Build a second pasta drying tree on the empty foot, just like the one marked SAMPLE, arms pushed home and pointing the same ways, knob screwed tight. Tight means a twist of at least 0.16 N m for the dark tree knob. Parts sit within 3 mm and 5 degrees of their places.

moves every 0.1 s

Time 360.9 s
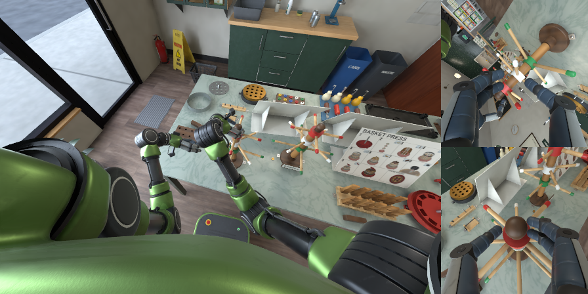C559 R522638357564565540553500415041t500471645i512529646m488529646e538650262 L475661346593535491484563576034t500526645i512475647m488475647e450657259

R506499494500445500500
R506499495500442501500
R506499496500441501500
R506499497501442501500
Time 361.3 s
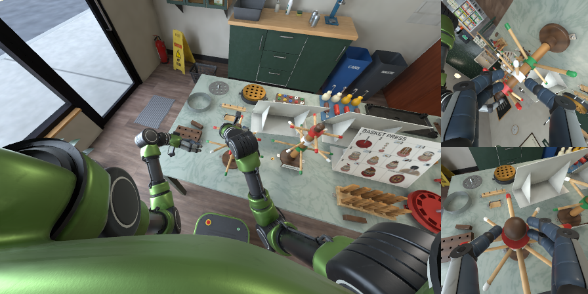C559 R523638357527566570594499465041t500470645i512529646m488529646e551655250 L475661346593535491484563576034t500526645i512475647m488475647e450657259

R506498498501443501500
R506498499501444501500
R506498500500447501500
R506498500500451501500
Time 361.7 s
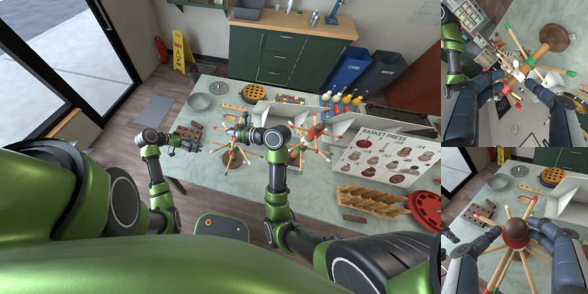C559 R523638356479565573596500528041t500470645i512529646m488529646e557655253 L475661346593535491484563576034t500526645i512475647m488475647e450657259

R505498500500463501500
R504499500500478500500
hold
hold
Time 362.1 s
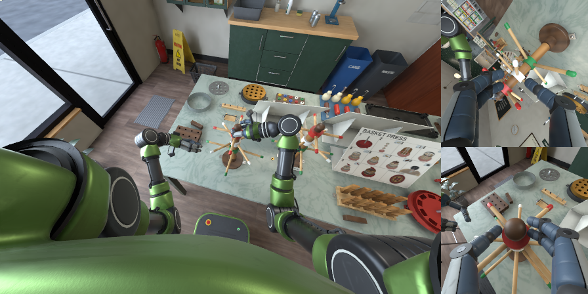C559 R524637356456565562581500558041t500470645i512529646m488529646e559653262 L475661346593535491483563576034t500526645i512475647m488475647e450657259

hold
hold
hold
hold
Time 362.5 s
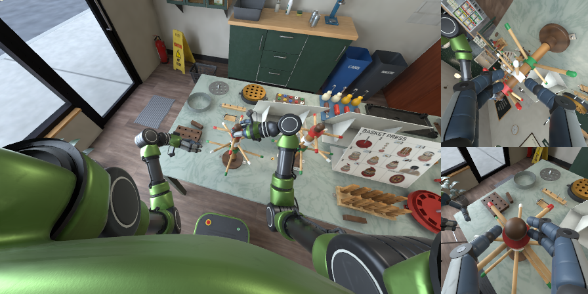C559 R524637356456565562581500558041t500470645i512529646m488529646e559653263 L475661346593535491484563576034t500526645i512475647m488475647e450657259

R500501499
R500501499
hold
hold
